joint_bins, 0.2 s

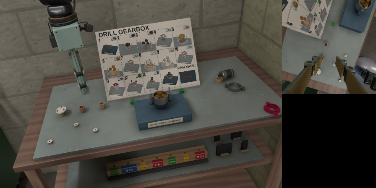R joints 18 38 118 -2 23 64, 660 -212 163, 0 -1 -100, -98 -17 1, 55. Torso joints 164. Camera -162 -364 637, 82 -6 -56, -15 -98 -11

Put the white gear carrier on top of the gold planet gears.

111 130 129 128 125 144 79 128
